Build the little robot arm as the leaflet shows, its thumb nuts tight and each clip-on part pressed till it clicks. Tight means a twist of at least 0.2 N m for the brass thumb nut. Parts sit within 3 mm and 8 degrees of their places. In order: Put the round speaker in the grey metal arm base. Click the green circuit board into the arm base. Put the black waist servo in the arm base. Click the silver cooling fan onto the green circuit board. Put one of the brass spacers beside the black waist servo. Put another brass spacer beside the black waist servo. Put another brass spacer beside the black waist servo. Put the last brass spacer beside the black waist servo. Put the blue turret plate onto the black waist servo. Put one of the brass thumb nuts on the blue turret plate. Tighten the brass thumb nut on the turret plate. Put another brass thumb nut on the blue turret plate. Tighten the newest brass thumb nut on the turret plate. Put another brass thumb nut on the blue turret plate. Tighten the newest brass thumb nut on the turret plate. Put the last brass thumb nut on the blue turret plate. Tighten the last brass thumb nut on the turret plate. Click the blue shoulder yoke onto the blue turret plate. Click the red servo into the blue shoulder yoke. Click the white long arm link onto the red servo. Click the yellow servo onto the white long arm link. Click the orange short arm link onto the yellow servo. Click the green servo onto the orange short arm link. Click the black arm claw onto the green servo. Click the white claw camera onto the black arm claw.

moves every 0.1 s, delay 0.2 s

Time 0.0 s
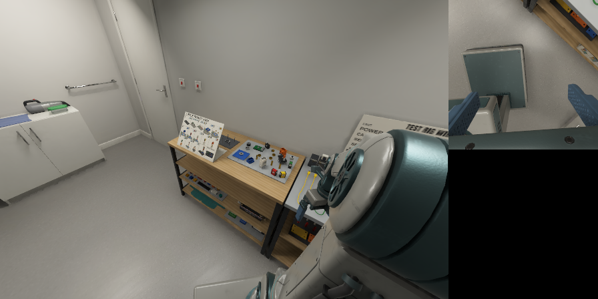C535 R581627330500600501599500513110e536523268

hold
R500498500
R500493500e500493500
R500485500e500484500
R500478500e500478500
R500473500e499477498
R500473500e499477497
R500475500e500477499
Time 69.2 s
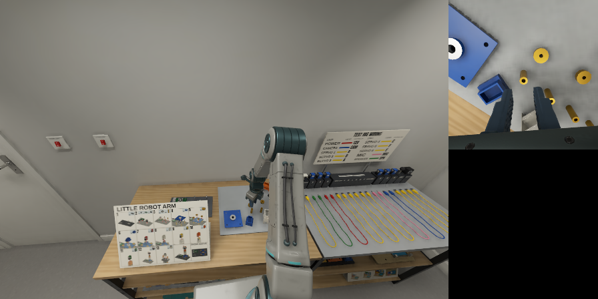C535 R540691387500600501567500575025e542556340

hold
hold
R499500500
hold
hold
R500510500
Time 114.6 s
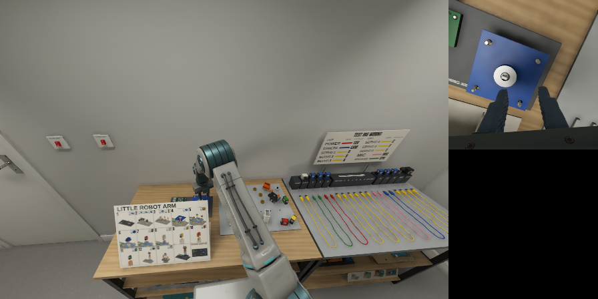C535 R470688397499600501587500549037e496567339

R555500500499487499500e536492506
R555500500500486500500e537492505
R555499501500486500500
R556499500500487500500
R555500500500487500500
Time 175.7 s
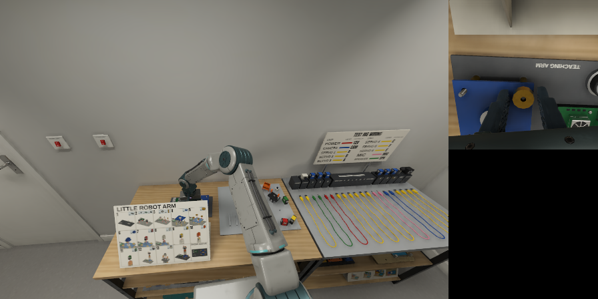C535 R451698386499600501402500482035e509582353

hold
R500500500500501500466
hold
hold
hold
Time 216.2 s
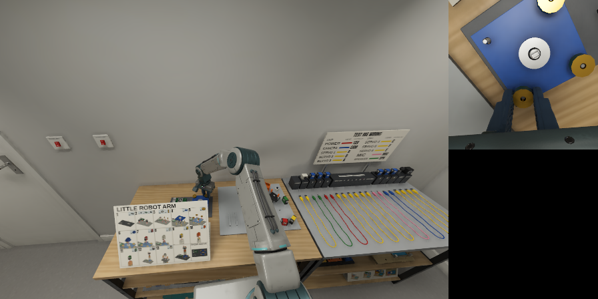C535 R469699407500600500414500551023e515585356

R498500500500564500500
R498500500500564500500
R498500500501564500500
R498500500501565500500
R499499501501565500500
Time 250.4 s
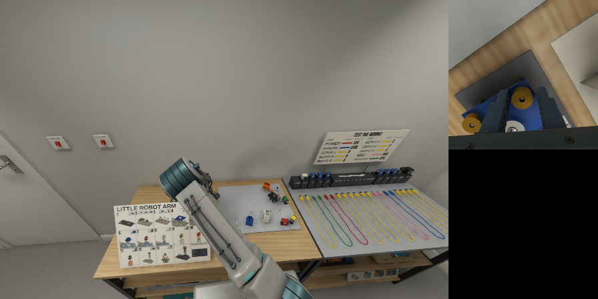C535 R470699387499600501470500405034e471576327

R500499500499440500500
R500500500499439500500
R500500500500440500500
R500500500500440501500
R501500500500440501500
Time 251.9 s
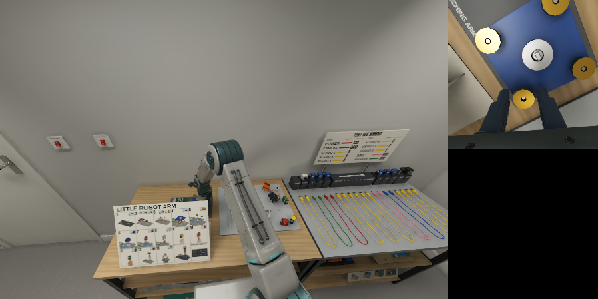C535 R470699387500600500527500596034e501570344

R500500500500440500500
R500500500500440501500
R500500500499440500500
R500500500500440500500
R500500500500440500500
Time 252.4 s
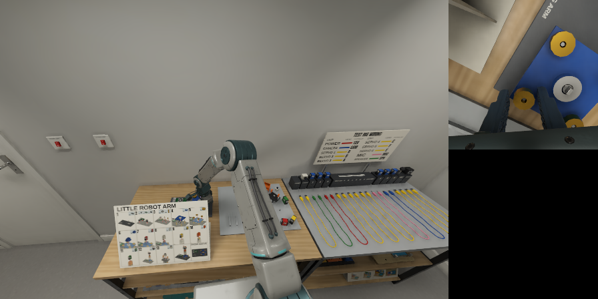C535 R470699387500600500430500571034e512573349

R500500500500452500500
R500500500500475500500
R500500500
hold
hold
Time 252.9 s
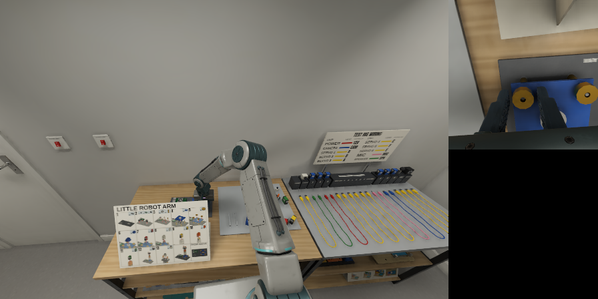C535 R470699387500600501400500494034e520576353

R500500500500500500466
hold
hold
hold
R500500500500514500500
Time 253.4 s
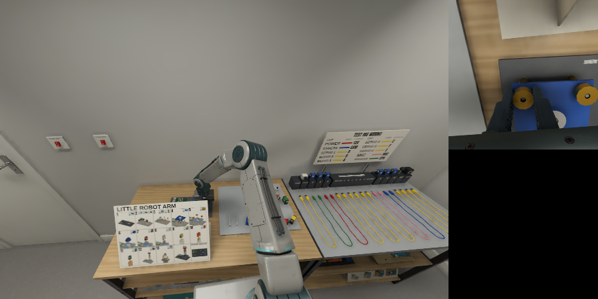C535 R470699387500600501400500493023e521576353

R500500500500538500500
R500500500500556500500e479490491
R500500499500563500500
R500500499500564500500
R500500499500564500500
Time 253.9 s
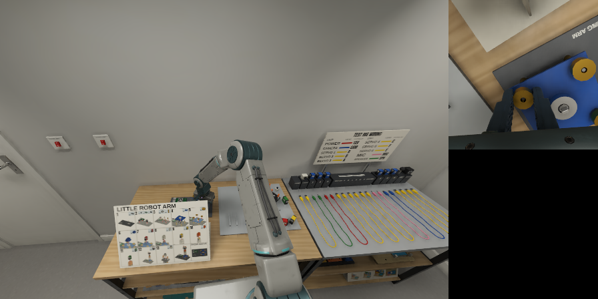C535 R470699387500600500411500546023e516574351

R500500499500564500500
R501500499500564499500
R501500499500564499500
R501500499500564499500
R501500499500564499500
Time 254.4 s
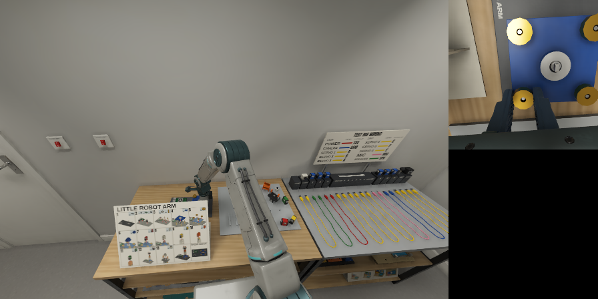C535 R470699387499600500504500600023e505571346

R501500499500564499500
R501500498500564499500
R501499498500564499500
R501499498500564499500
R501499498500564499500
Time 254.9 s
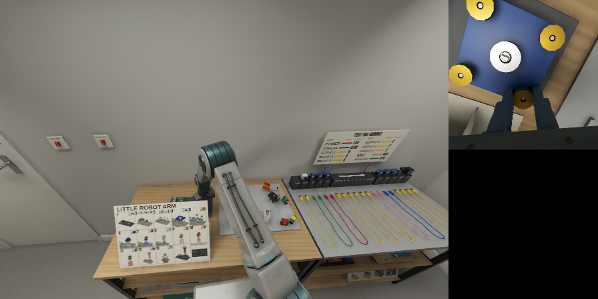C535 R470699388499600500592501540023e495570340

R500499498499564499500
R500499498499564499500
R500499498500564499500
R500499498500564499500
R500499499500564499500e475510485
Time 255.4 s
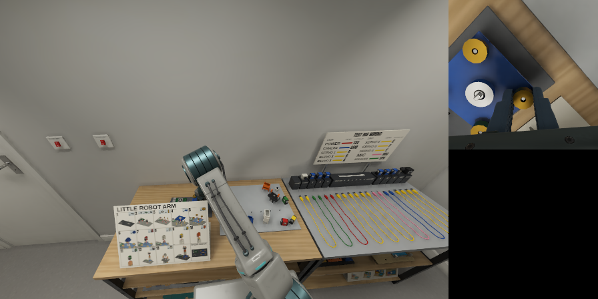C535 R470699387499600500576501435023e484571334

R500499499500564500500
R500499499500564500500
R500499499500564500500
R500498499500551500500
R500498499500527500500
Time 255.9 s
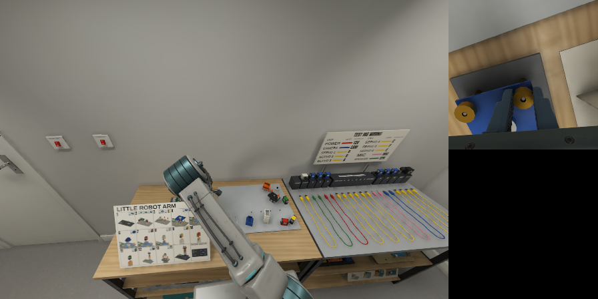C535 R470699387499600501474500404023e472576328

hold
hold
hold
R500498500500500500511
hold
hold
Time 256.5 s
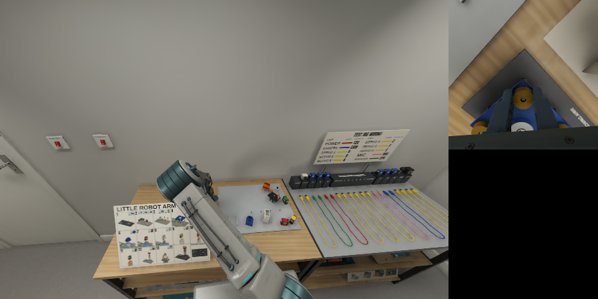C535 R470699387499600500442500419023e469578325

hold
R500501499500487500500
R500501499500465500500
R501500500500447500500
R501499501500441500500
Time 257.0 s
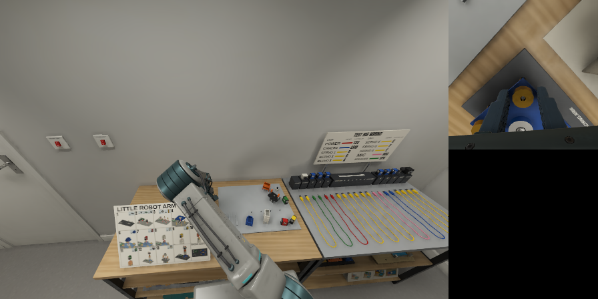C535 R470699387499600501446500416034e469577325

R500500500500440500500e516492510
R500500500499440500500
R500500500499439500500
R500500500500439500500
R500500500500440500500
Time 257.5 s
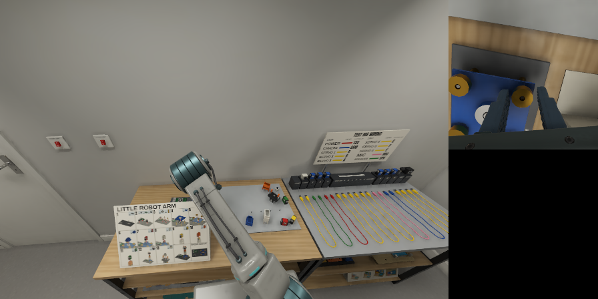C535 R470699387500600500541501409034e477573331

R500500499500440500500
R500500500499440500500
R501500500499440500500
R500499500499440501500
R500499500500440501500
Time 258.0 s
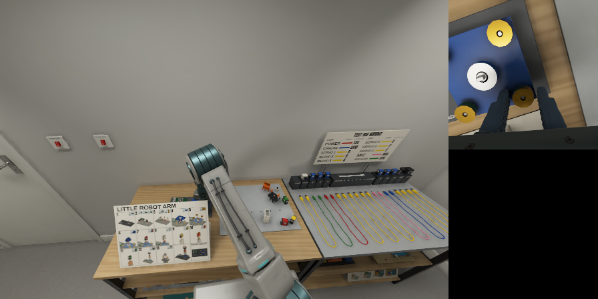C535 R470699387500600500600500492034e487570336

R500500500500440500500
R500501500500440500500
R500501500499440500500
R501500500499440500500
R500499500500440500500
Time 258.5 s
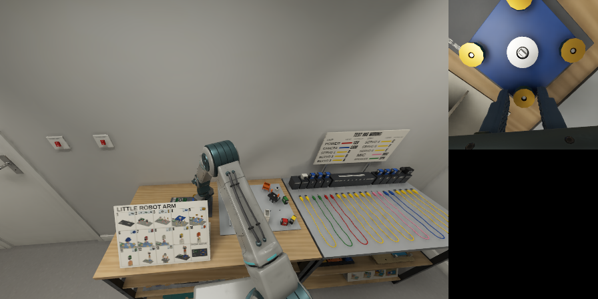C535 R470699387500600500556500583034e498570342

R500500500500440501500
R500500499500440501500
R501500500500440500500
R500500500500440500500
R500500500500440500500
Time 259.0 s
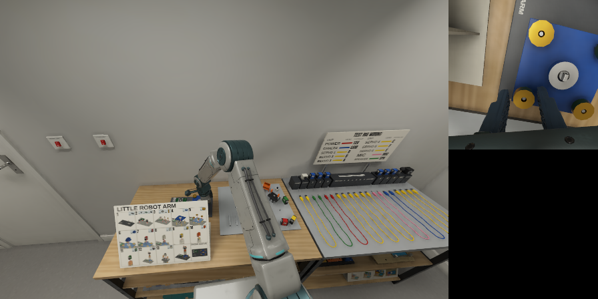C535 R470699387499600500456500590034e509572348

R500500500499440500500e518508508
R500500500499440500500
R499500500500453500500
R500500500500475501500
hold
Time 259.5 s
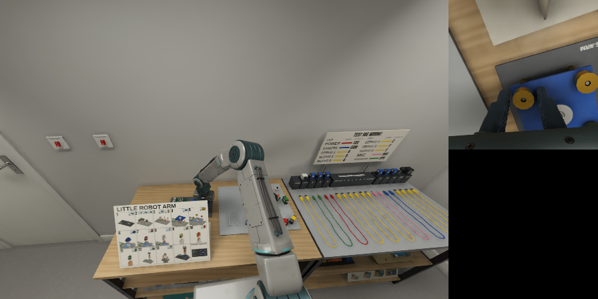C535 R470699387500600500400500505034e519576352

hold
hold
R500500500500500500466
hold
hold
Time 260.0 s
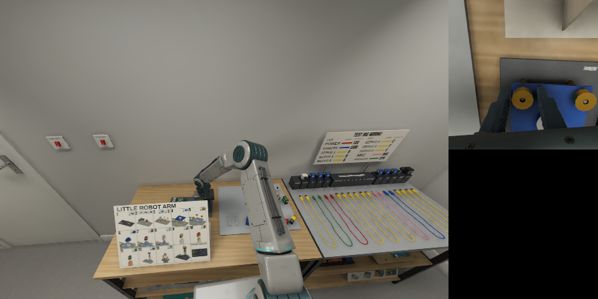C535 R470699387499600500401499483034e521577353

hold
R500500500500514500500
R500500500500538500500
R500500500500556500500
R500500500501563500500
R500500500501564499500
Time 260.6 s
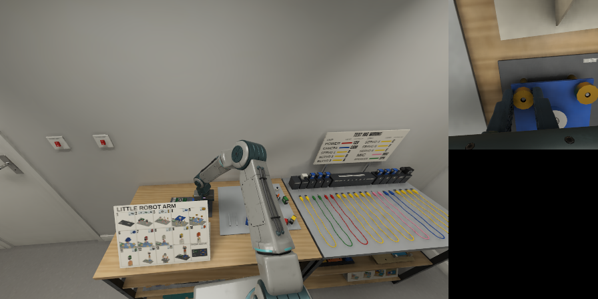C535 R470699387500600500400500506023e519575352

R500500500500564499500
R501500500500564499500
R501500499500564499500
R501500499500564499500
R501499499500564499500
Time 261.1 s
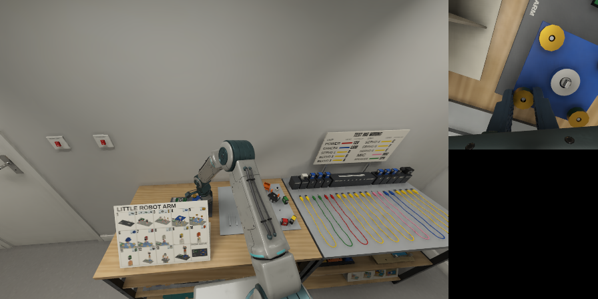C535 R470699387499600500461499592023e508571347

R501499499500564499500
R501499498500564499500
R501499498500564499500
R501499498500564499500
R501499498500564499500
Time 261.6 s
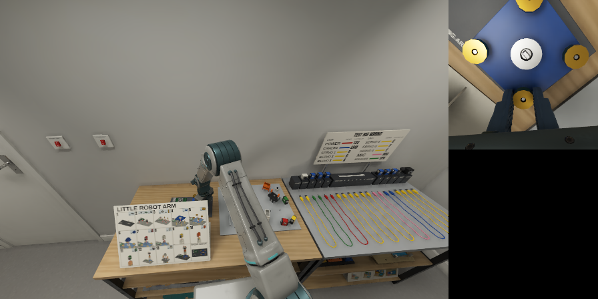C535 R470699388499600501566500575023e497570342

R501499498500564499500
R501499498500564500500
R500499498500564500500
R500499498500564499500
R500499498500564499500
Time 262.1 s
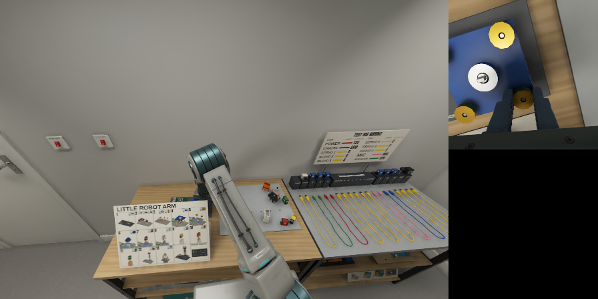C535 R470699388499600501596501473023e487571336

R500499498500564500500
R500498499500564500500e476510486
R500498499500564500500
R500498499500564500500
R499498499500551500500
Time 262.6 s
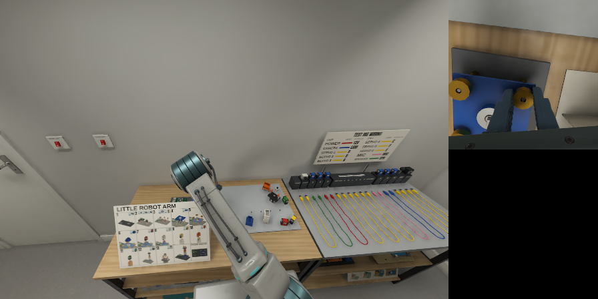C535 R470699387499600501517501401023e475574329

R499498500500527500500
hold
hold
hold
R500498500500499500511
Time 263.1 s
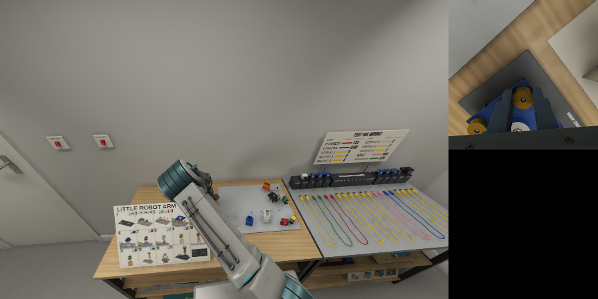C535 R470699387499600500450500413023e469578326

hold
hold
hold
R500500500500487500500
R500500499500464500500
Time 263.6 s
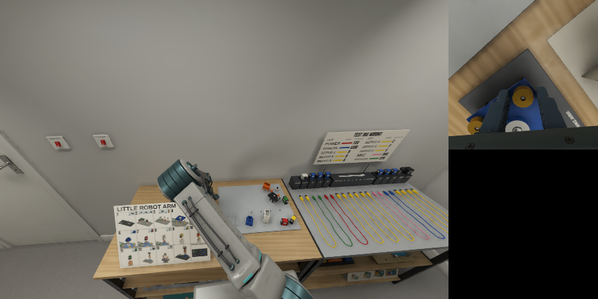C535 R470699387499600501450500413034e469577326

R500500500500447500500
R501500500499440500500
R500500500500439500500
R500500500500439500500
R500500499500439500500
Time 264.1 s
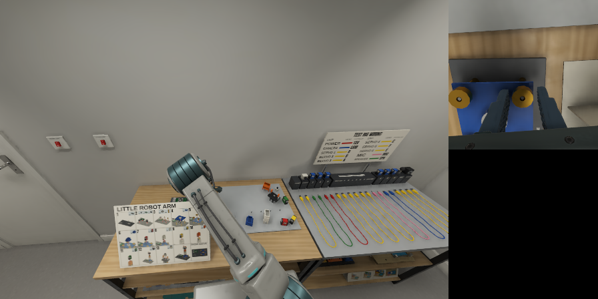C535 R470699387500600500522500402034e475574329

R500500500499439500500
R501500500499439500500
R501500500500439500500
R500500500500439501500
R499500500499439500500
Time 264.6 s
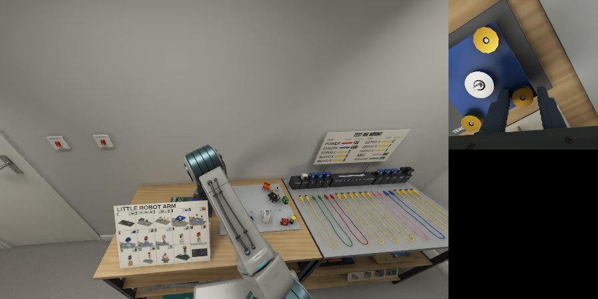C535 R470699387500600500596500472034e485571335

R500500500499439500500
R500500500500439500500
R501500500500439501500e519499509
R500500500500439500500
R500500499499439500500
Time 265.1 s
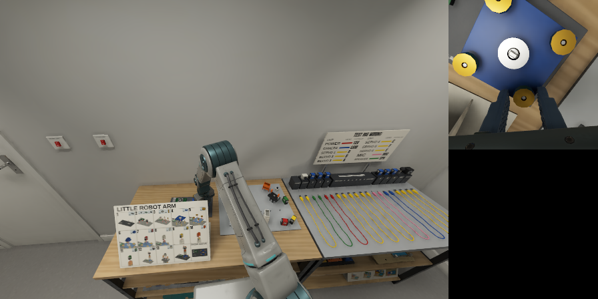C535 R470699387500600501570500571034e496570341

R500500499499439500500
R501500500500440500500
R500500500500439501500
R499500500500439500500
R500500501500439500500
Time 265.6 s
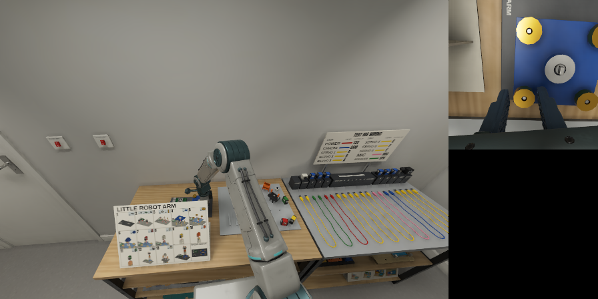C535 R470699387500600500471500596034e505571346

R500500500500452500500
R500500500500475500500
hold
hold
hold
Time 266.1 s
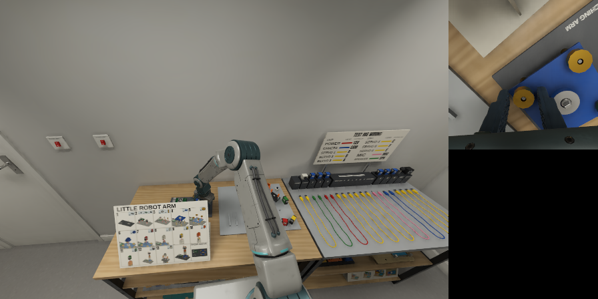C535 R470699387500600501413500549034e514573350

R501499500500500500466
hold
hold
hold
R500500500500504500500
R500500500500523500500
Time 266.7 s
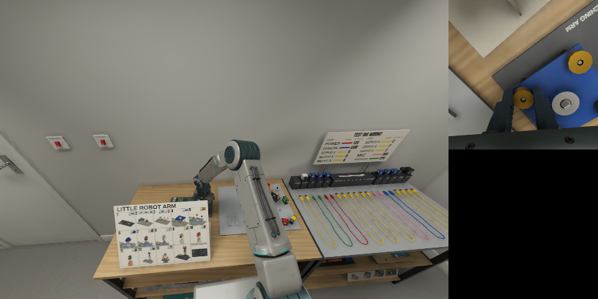C535 R470699387500600501413500549023e514573350

R500500500500544500500
R500500500500557500500
R501500500500559500500
R501499499500559500500
R501499499500559500500
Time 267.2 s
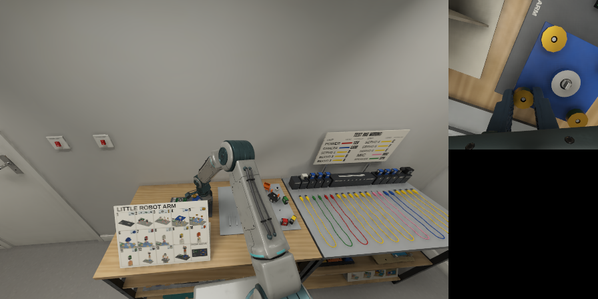C535 R470699387500600500457500590023e509572348

R501499499500559500500
R501499499500559499500
R501499499500559499500
R501499498500559499500
R501499498500559499500
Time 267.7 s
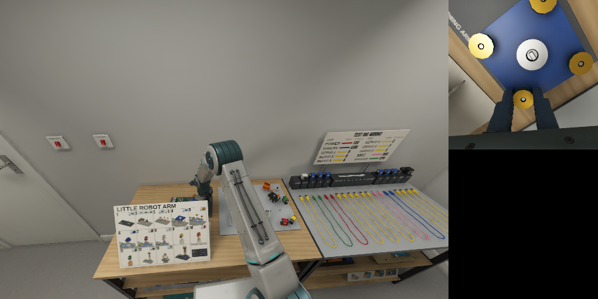C535 R470699388499600500556500583023e500570343

R501499498500559499500
R501499498500559499500
R501499498500559499500
R501499498500559499500
R500499498500559499500
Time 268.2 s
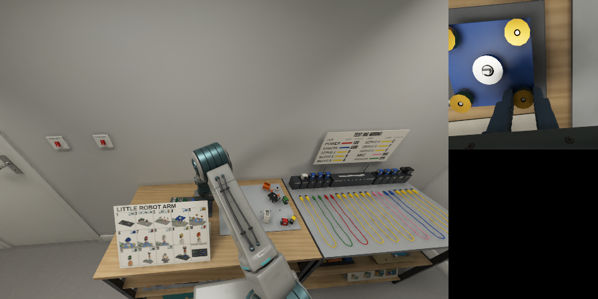C535 R470699388499600500600501494023e490570338

R500499498500559499500e476506486
R500499498500558499500
R500498498500558499500
R500498499500559500500
R500498499500560500500
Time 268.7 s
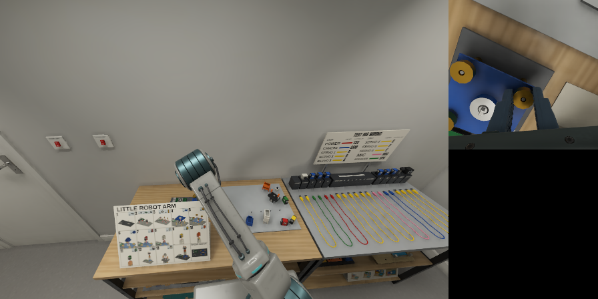C535 R470699387500600501547501412023e479573332

R500498499500556500500
R500498499500537500500
R500499499500516500500
hold
hold
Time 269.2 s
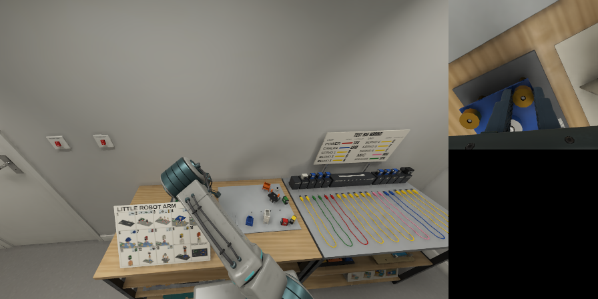C535 R470699387499600500467500406025e471576327

R500499499500501500510
R500499499500501500509
hold
hold
R501499500
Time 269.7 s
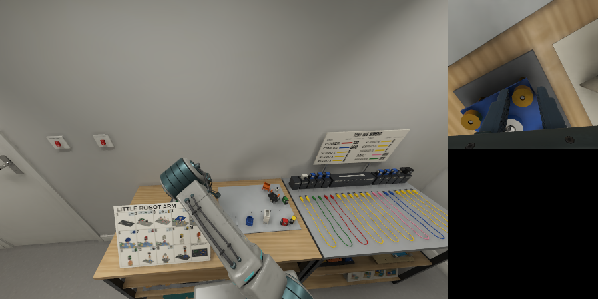C535 R470699387499600501465500406034e471576327

R501491500
R502482501500498500500
R510473503500493500500
R521470505500487500505
R537477507499477500500e523480506
R548488507499469500500e531483514
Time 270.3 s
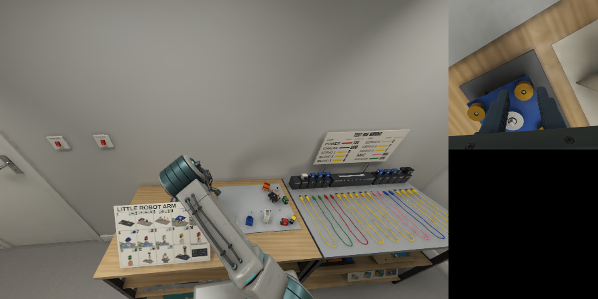C535 R471692388499600501469500405034e472572325

R555496504499463500500
R556498501500461500500
R556499494500460500500
R555499489500460500500
R554499484500460500500
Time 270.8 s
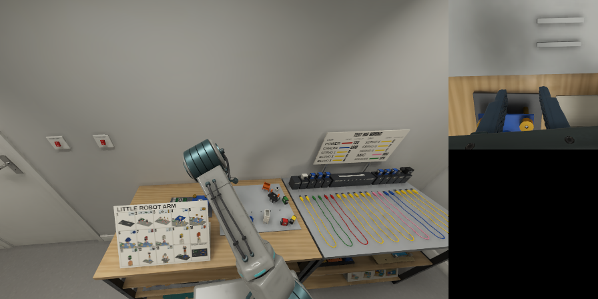C535 R494686391500600500521500402039e489563331

R552499479500460500500
R549499473500461500500
R545500470500463500500
R539505471500468500500
R530512475499475500500
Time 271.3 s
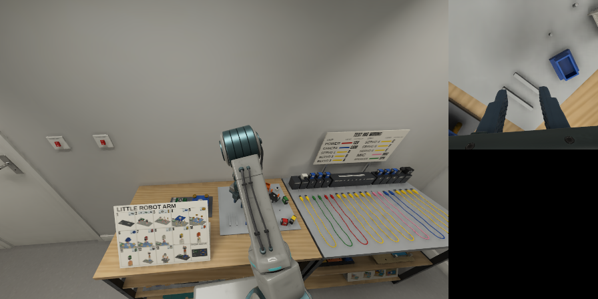C535 R522686382500600501579501439039e513553334

R518519484499484500500
R508522492500492500500
R502518497
R501512499
R500505500
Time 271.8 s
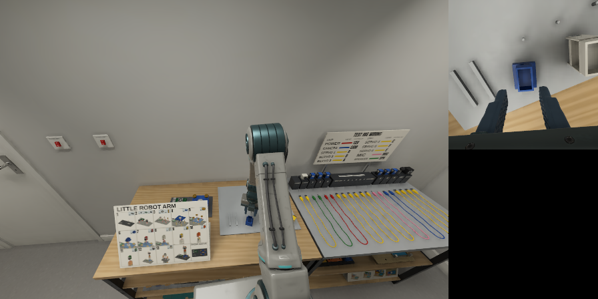C535 R535692372500600501596501473039e528553337

hold
hold
hold
R501510500
R501520500
R501526500
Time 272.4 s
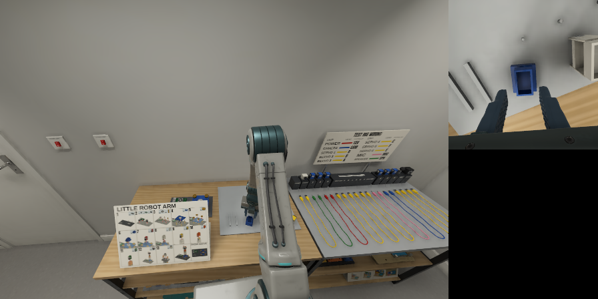C535 R535695372500600501596501473039e528555339

R500525501
R500520500500501500500
R501513500
R500506500500500500500
hold
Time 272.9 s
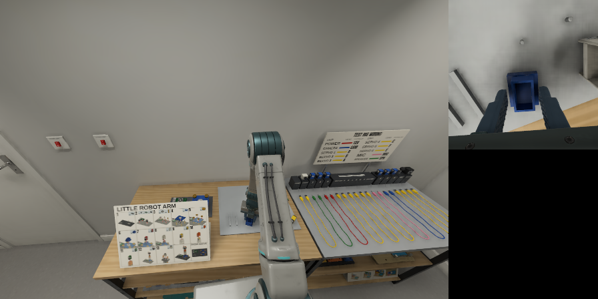C535 R535706372500600501596500473039e531564346

hold
R500499500500500500461
hold
hold
hold
